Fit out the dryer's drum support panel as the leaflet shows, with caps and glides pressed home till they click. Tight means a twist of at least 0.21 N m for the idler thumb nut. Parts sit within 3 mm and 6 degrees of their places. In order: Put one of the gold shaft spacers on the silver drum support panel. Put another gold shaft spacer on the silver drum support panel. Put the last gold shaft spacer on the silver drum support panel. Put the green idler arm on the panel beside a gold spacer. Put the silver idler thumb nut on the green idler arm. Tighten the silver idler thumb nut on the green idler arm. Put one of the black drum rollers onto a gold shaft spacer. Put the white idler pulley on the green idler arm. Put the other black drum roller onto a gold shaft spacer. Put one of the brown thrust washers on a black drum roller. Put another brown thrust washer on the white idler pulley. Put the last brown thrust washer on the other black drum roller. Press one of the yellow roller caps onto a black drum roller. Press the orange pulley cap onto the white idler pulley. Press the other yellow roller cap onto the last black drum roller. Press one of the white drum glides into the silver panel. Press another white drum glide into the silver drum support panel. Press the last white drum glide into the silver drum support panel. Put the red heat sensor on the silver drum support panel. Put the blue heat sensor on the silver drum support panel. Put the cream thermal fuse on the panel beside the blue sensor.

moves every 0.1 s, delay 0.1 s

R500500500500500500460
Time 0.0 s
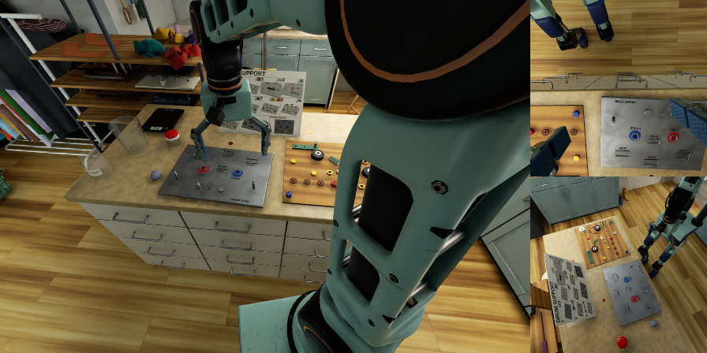C548 R479592350500600500401500485138e519501275

R504503502499502500460
R511507506498505500460
R521513513497509500460
R532519519495513500460
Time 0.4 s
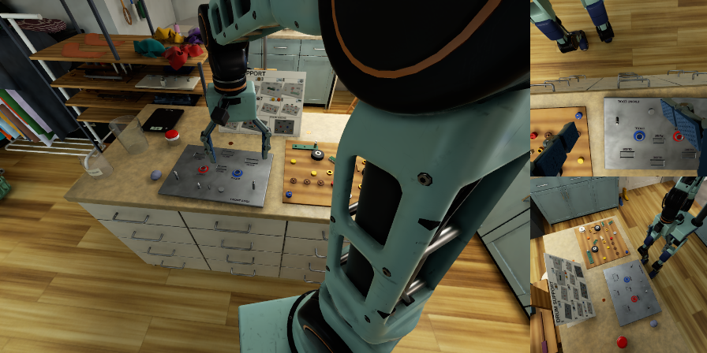C548 R482595352500600498401499490114e519501277

R539523523494516500460
R540524525494517500460
R540524524494518500460
R541524524494518501473
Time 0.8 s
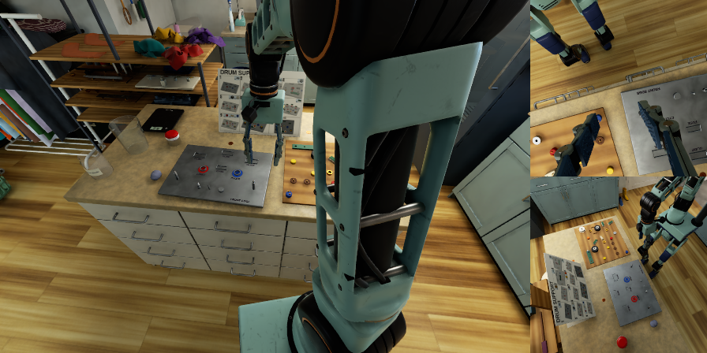C548 R499605362498599489401499514056e515504288

R542525525494518501500
R540525525494517502500
R540525524495517502500
R541524524495517502500
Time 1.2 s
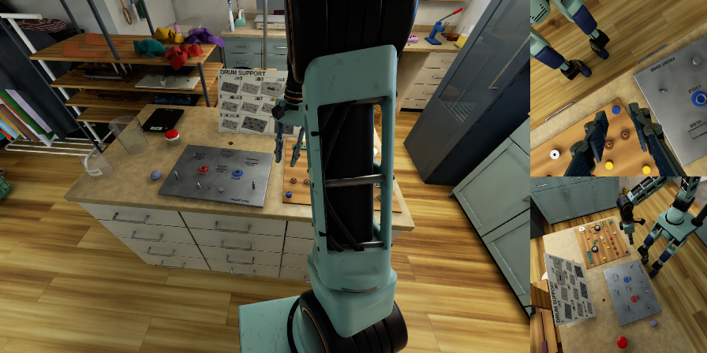C548 R517616373491597480409500541036e515511305

R541524524495518503500
R539525525496518504500
R540525525496518504500
R541525525496517504500
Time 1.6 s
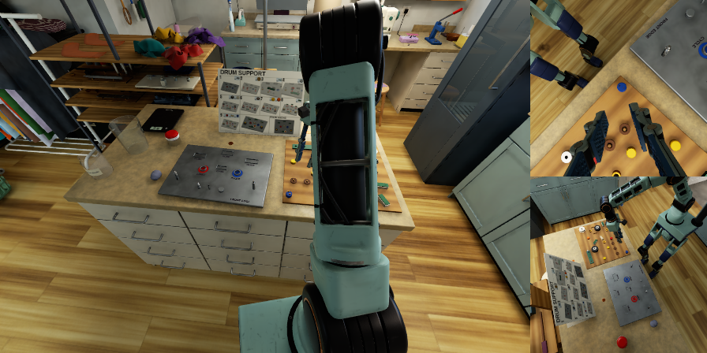C548 R535626384479595475423500564036e522523323

R541525525496518504500
R540525524497518504500
R538525524498517505500
R535524522498516505500
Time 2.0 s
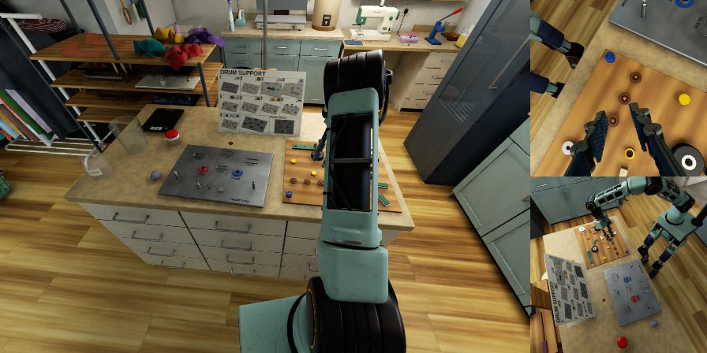C548 R554639397465591477446500584036e541545340

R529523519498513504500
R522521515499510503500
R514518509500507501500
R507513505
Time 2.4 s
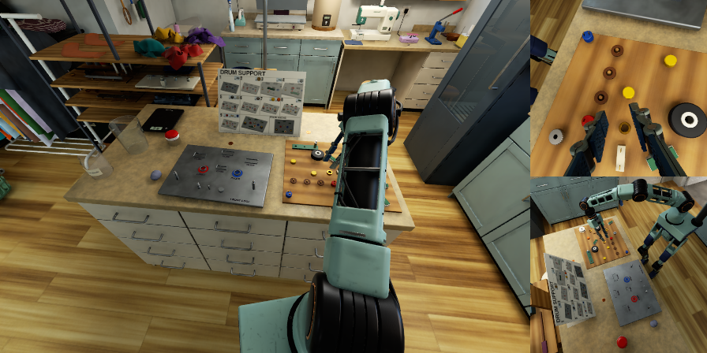C548 R564647403457588480459501591036e551559344

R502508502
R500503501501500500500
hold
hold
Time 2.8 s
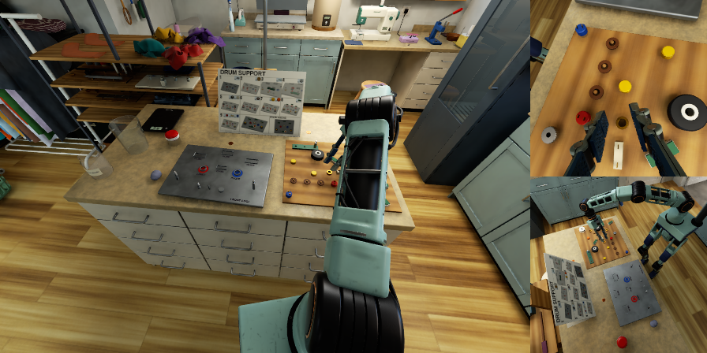C548 R565650404457588481460500592036e553562344

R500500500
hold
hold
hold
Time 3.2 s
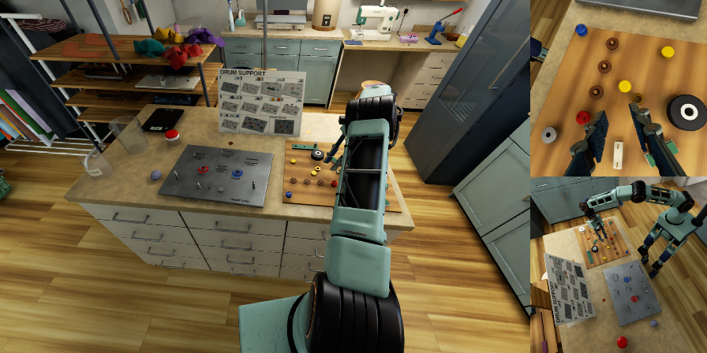C548 R566650404457588481460500592036e553562344

hold
R504496498501500499500
R509490496501500498500
R516481493502500495500
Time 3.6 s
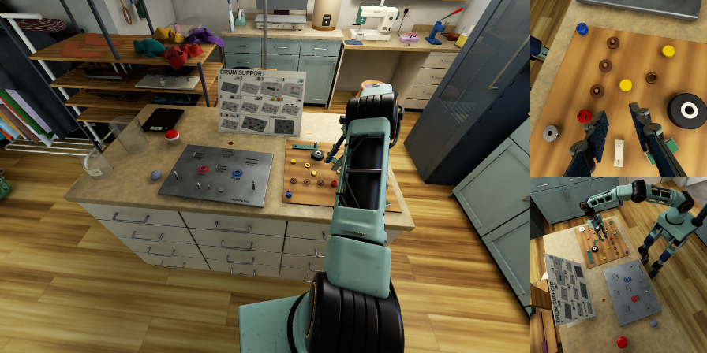C548 R567649403458589482460500592036e553561344

R523475491503500493500e492474492
R526470489503500492500
R527469489503500492500
R525472490503500493500
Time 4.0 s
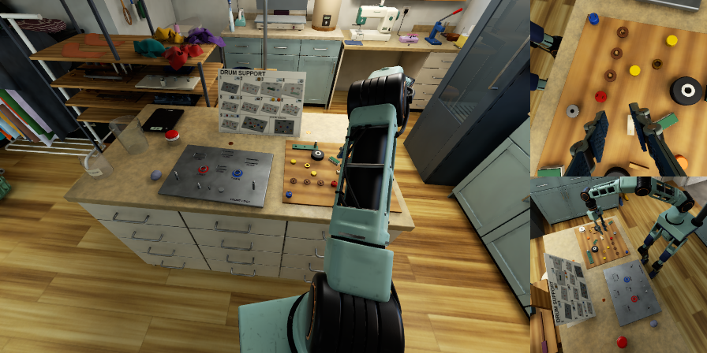C548 R577637399467593486460499592036e551551340

R523476490502500493500
R520483492502500494500
R516490493501500496500
R511497495501500498500
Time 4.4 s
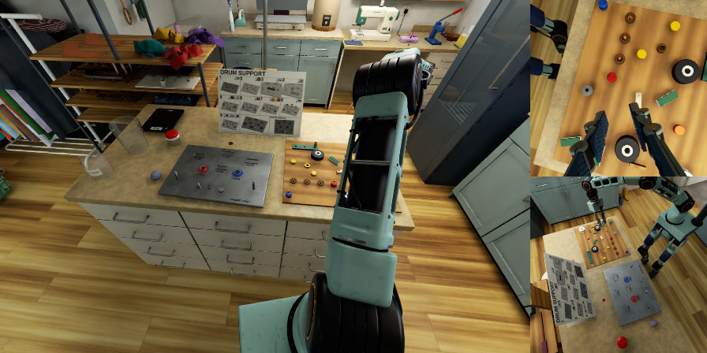C548 R586628395476597490460499592036e550541336

R505503498
R501503500500500499500
hold
hold
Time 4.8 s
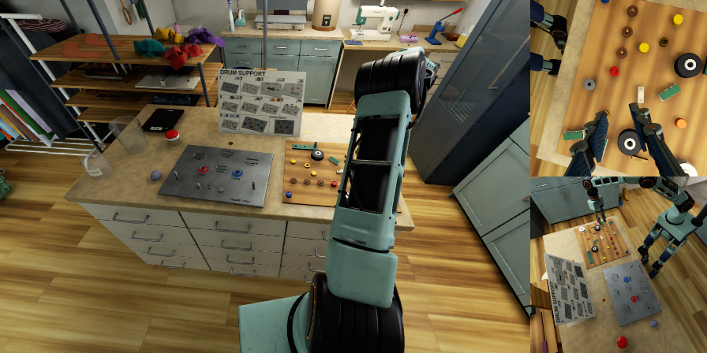C548 R588629394477597491460499592036e550540335

hold
R505499501
R511498501
R518497502
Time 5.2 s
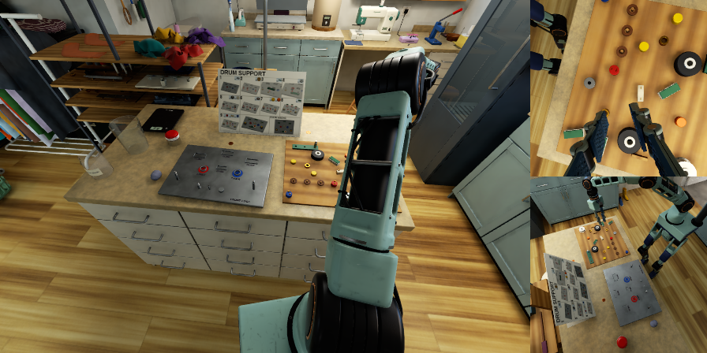C548 R590628394478597491460500592036e550541335

R523497503
R522499503
R517502503
R510504502
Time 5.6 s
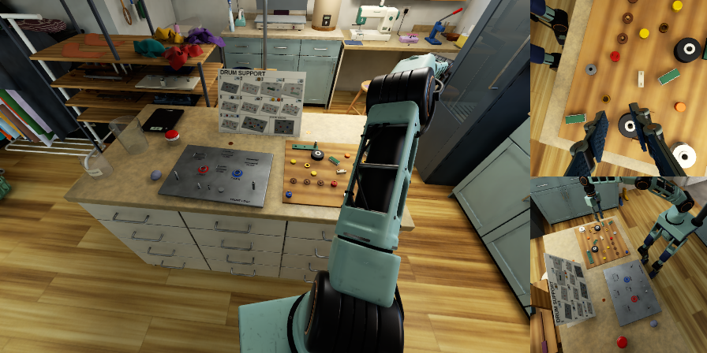C548 R599627396478597491460500592036e557546336

R504504501
R502503500500500500500
hold
R500500500
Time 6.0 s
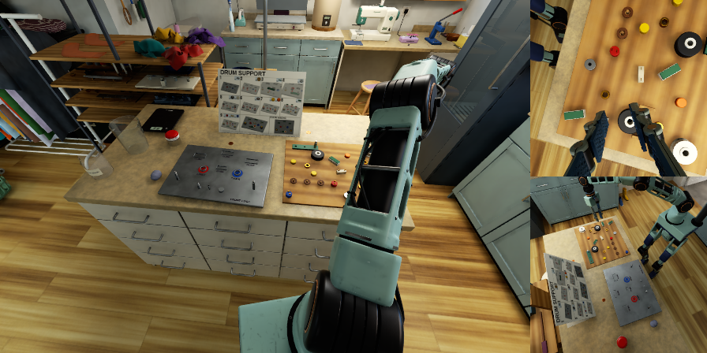C548 R601629396477597491460500592036e560549336

hold
hold
hold
R493502502500501501500
R484505505499501502500
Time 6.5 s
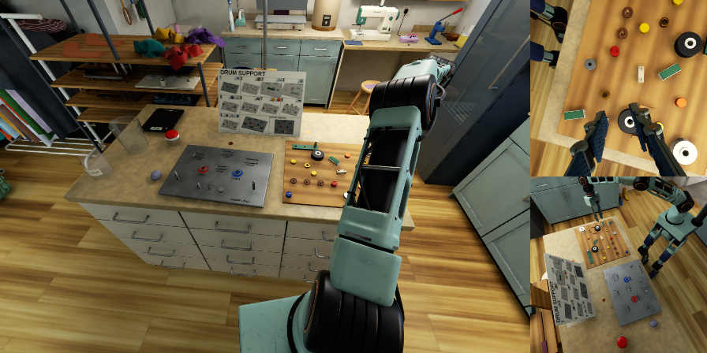C548 R601629396477597491460500592036e560549336

R472508510499501503500
R462511514498502504500
R456513515498503505500
R454514515498503505500
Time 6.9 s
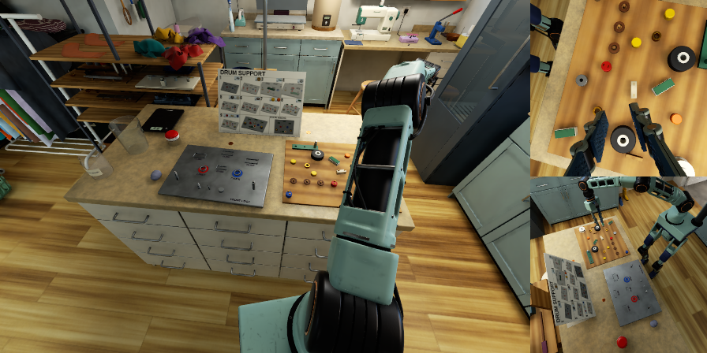C548 R589632400473596489463500593036e556550338

R453514515498503506500
R453514516498503506500
R453514516498503506500
R454513516499503505500
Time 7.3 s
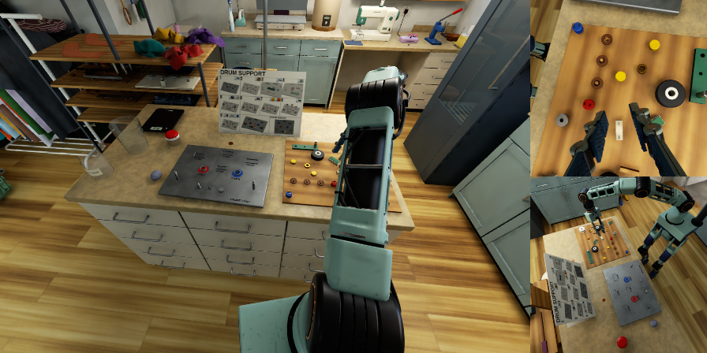C548 R569638407465593488467500594036e550553342

R458513514499503505500
R463513513499503505500e488512506
R471514510499502504500e490512505
R480514507500502503500e494510505
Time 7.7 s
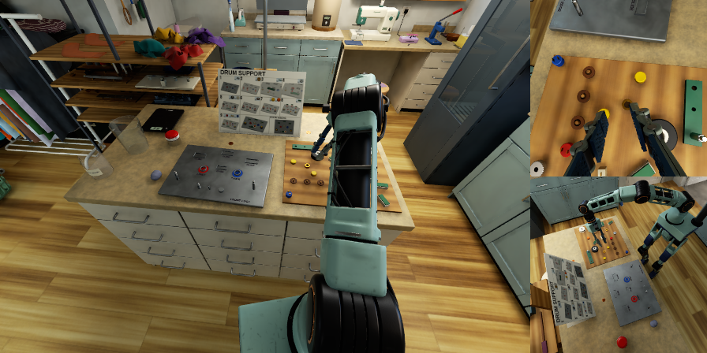C548 R550644413457589487471500596036e544558345

R489512504e497506503
R495509502
R498505500
R500502500
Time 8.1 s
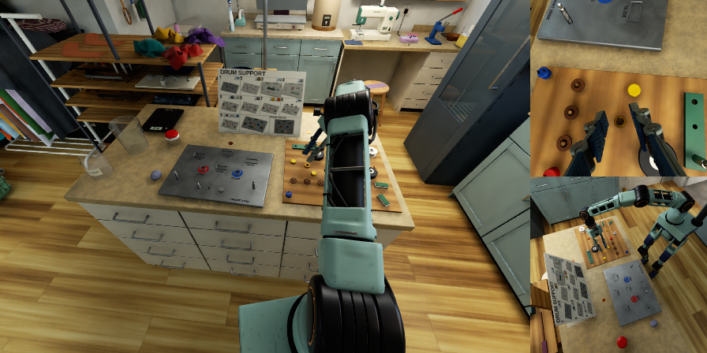C548 R544649415455588487473500596036e542562347

hold
hold
R501504499
R501508498
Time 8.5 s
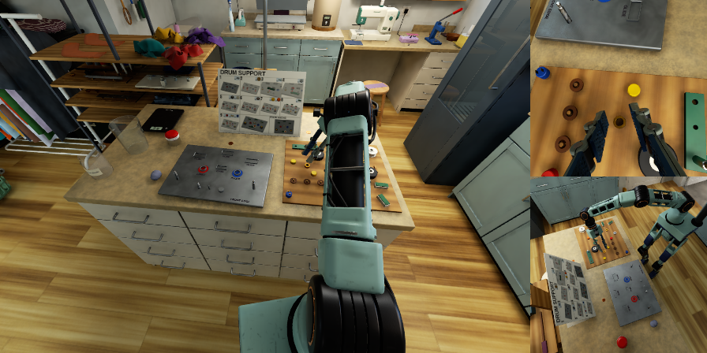C548 R544650415455588488473499596036e542562347

R501514497
R501517497
R501517498
R501513499
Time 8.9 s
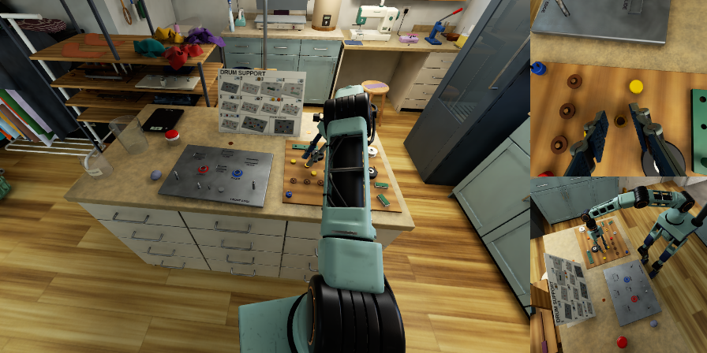C548 R544655414455588488473499596036e543563347

R500509500
R500506500
hold
hold
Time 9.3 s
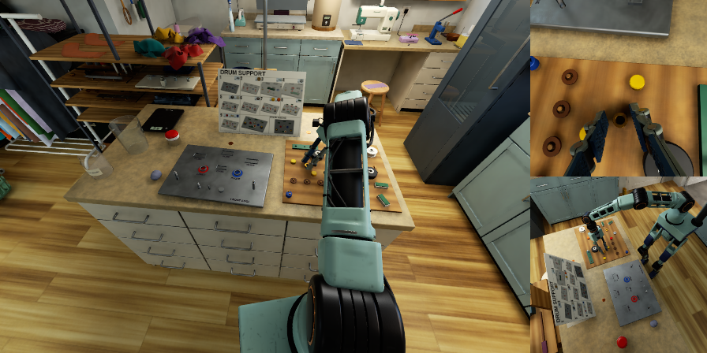C548 R544659414454588488473499596036e543566348

R500500500500500500481
hold
hold
hold
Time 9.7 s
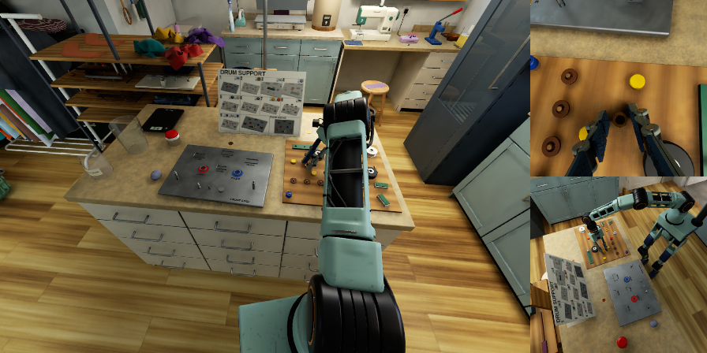C548 R544660414454588488473499596027e543566348

hold
hold
R500500500500500500494
hold
hold
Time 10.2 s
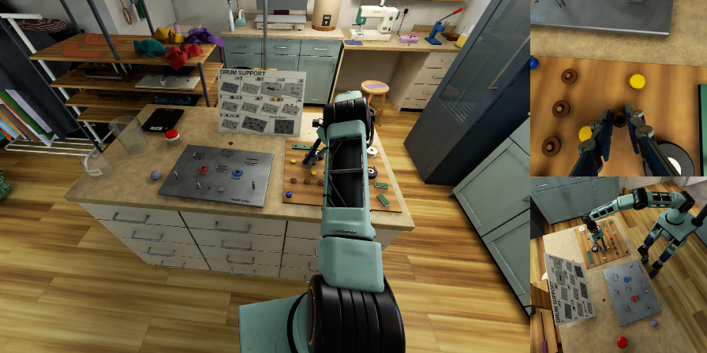C548 R544660414454588488473499596021e543566348

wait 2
R500491500
R497481499
R483475493
R467475488
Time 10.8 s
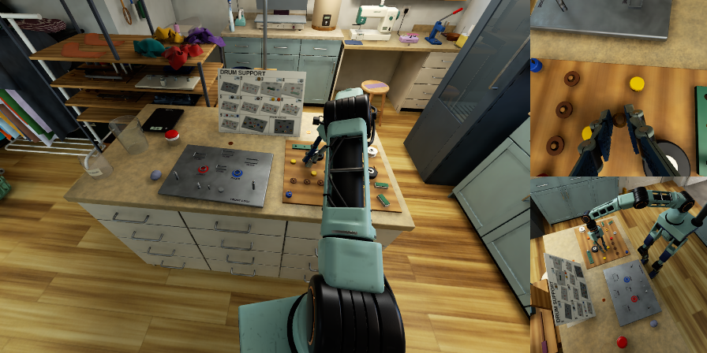C548 R544656413454588488473499596021e542563347

R456479484
R452485482
R451489481
R450490481e469475484
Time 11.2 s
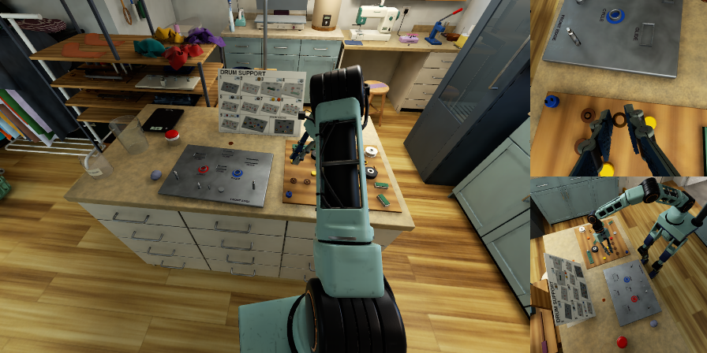C548 R526647407455588488473499596021e530547341

R449490480
R450491481
R450490481
R450490481
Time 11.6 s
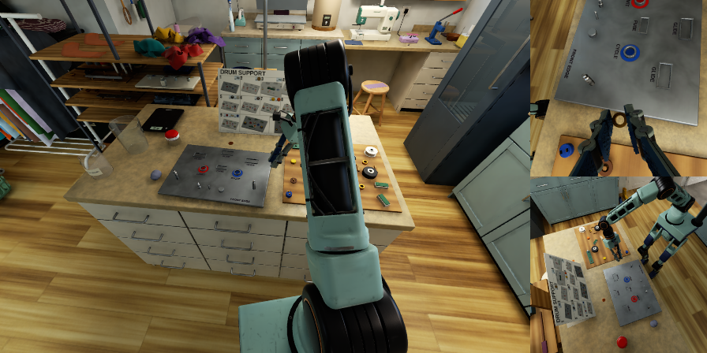C548 R504643398455588488473499596021e518535334

R449490481
R449491481
R449491480
R450490481500501500500
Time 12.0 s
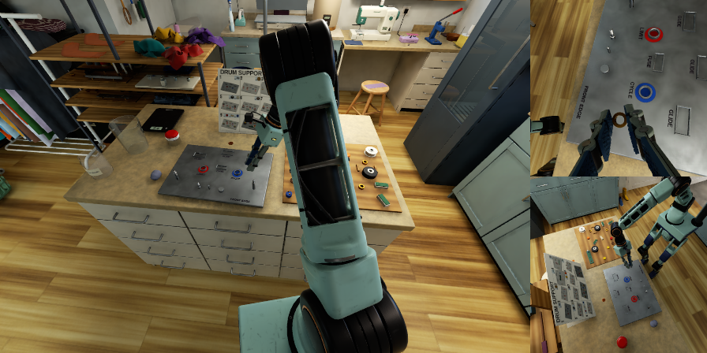C548 R482638389455588487473500596021e508528325

R450490481e480490482
R450490481499500501500e480492483
R449490481
R450491481
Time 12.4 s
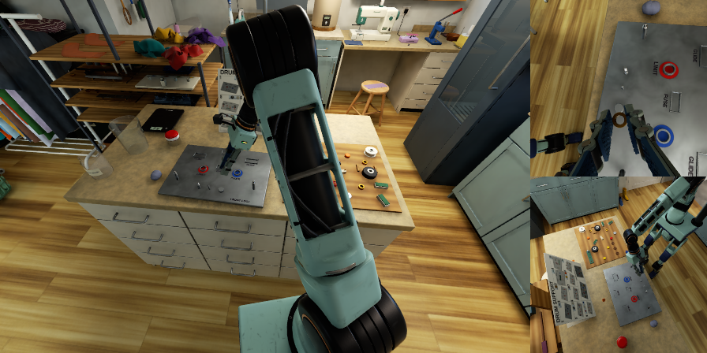C548 R459634381455588487474500596021e500524317

R452491481
R457492483
R463493486
R471494489
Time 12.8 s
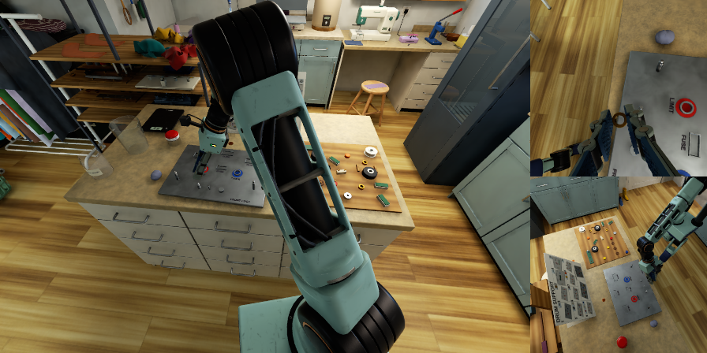C548 R439631372455588487473500596021e493522311

R480496493
R487498495
R494499498
hold
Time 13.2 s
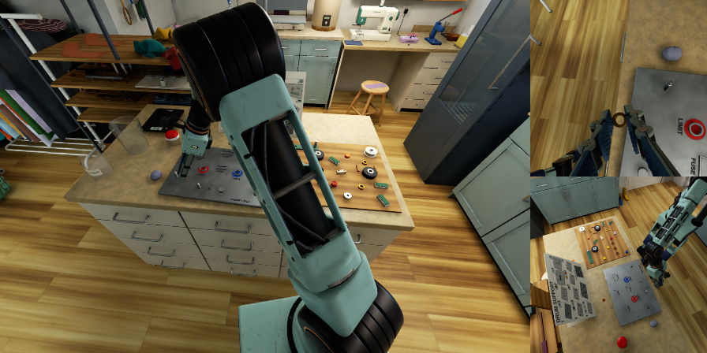C548 R429629369454588487473501596021e490522309

hold
hold
B500500499
B503497489
B509492473
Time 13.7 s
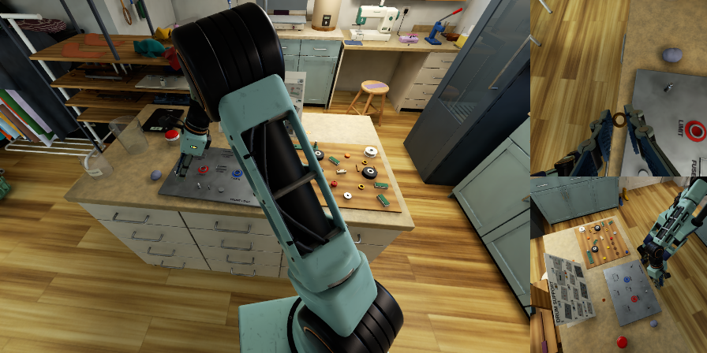C548 R428629369454588487473500596021e490522308

B514486456
B517483445
B517482442
B515483447
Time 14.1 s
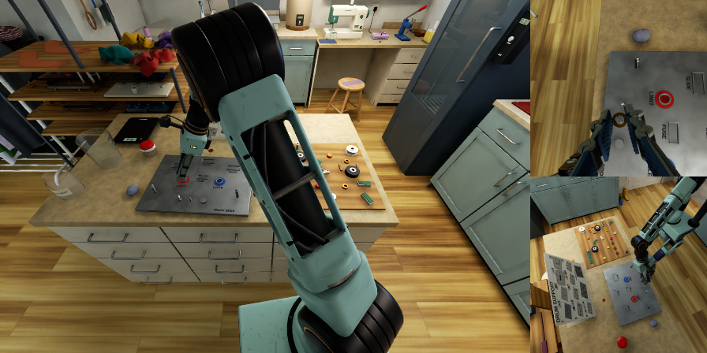C548 R429629369454588487473500596021e490522308

B512488460
B507494478
R499500499501500499500
R499500498
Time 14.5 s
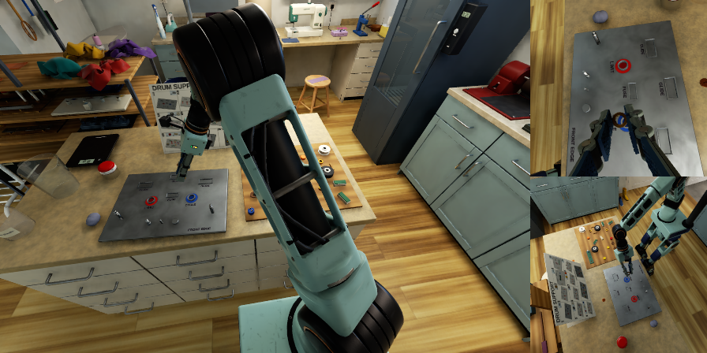C548 R428629369454588487473501596021e490522308

hold
hold
hold
R500502500
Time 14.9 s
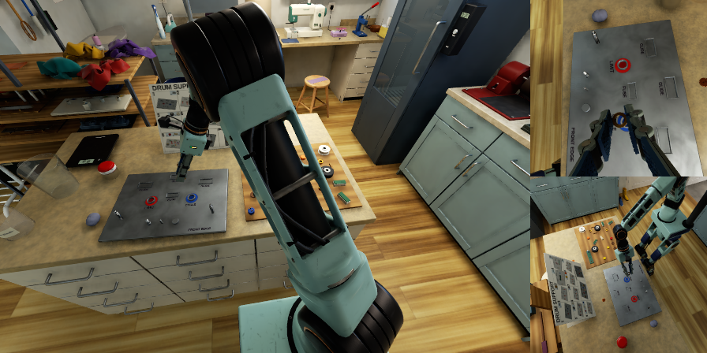C548 R428629368455588487473500596021e490522308

R500508500e500508500
R500517500e500517500
R500524500e500522500
R500526500e499523501
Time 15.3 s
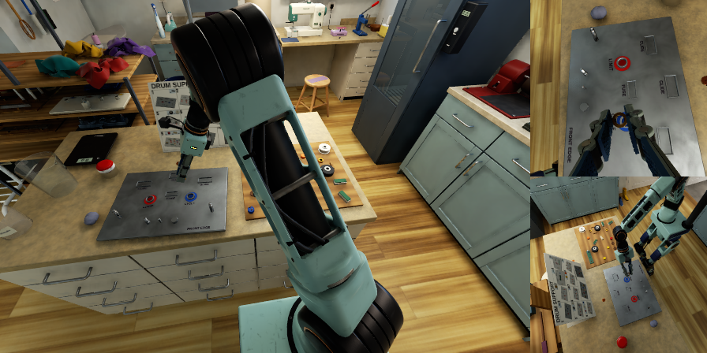C548 R428629369455588487473500596021e489522308

R500523500e500521501
R500520500e500520500
R500515500e501518498
R500509500e501513497
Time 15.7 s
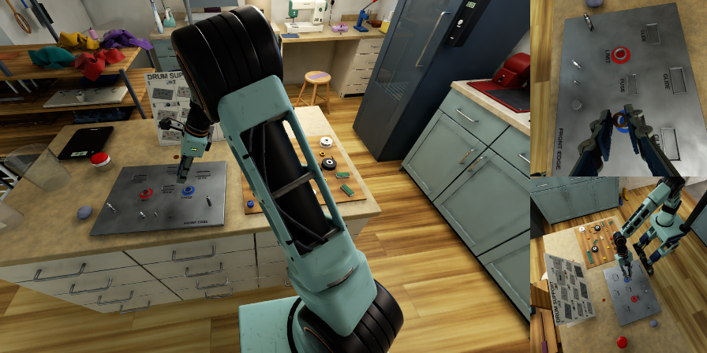C548 R428631369455588487473500596021e489523309

hold
hold
hold
hold
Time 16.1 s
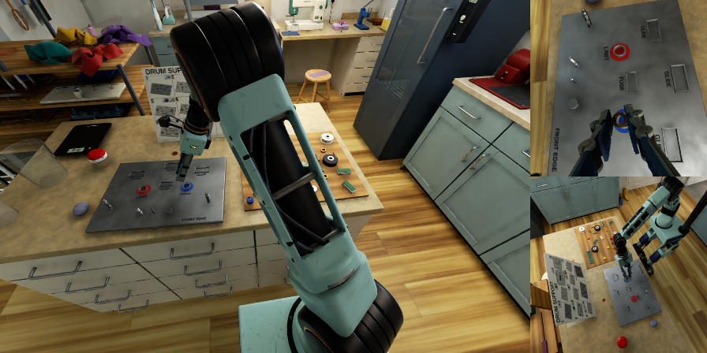C548 R428629369454588487473500596021e490522308

R499500499
R493499497
R485498494
R473497490
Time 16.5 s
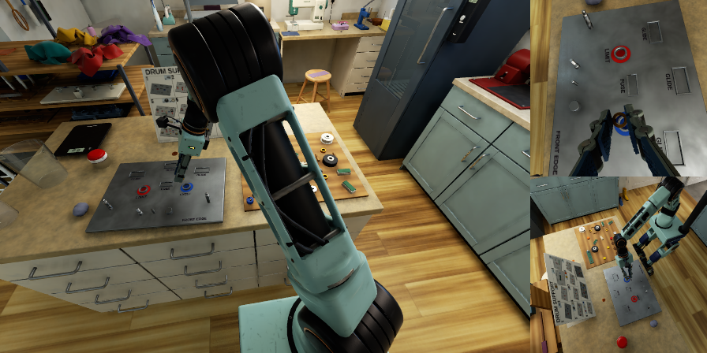C548 R426628368454588487473500596021e489522308

R463496486
R457496483
R454495483
R453494482
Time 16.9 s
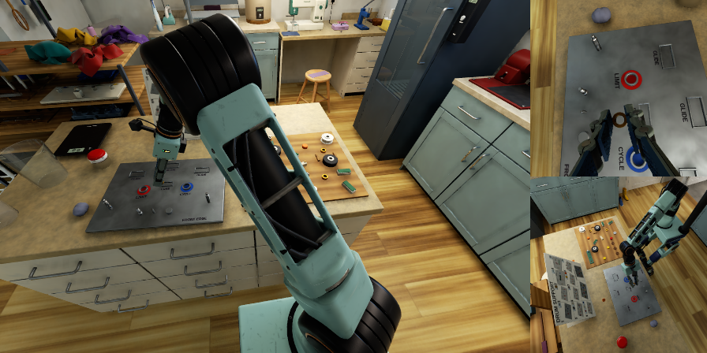C548 R410627361455588487473501596021e483524305

R453495482
R453494482501501501500
R455495482
R459496484
